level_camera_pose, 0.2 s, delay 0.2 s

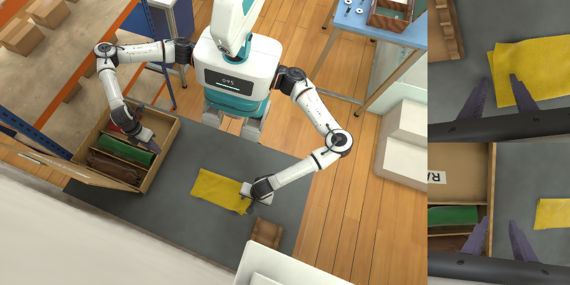R -283 1020 424, 23 97 -9, 86 -24 -45, 43. L 139 1166 231, -10 99 4, -92 -10 37, 47. Base. Camera 1983, -2 91 41, 100 2 0
R429755356523597491586476455043 L535791308490599504408490537047 B500500500

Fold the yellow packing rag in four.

L535793308
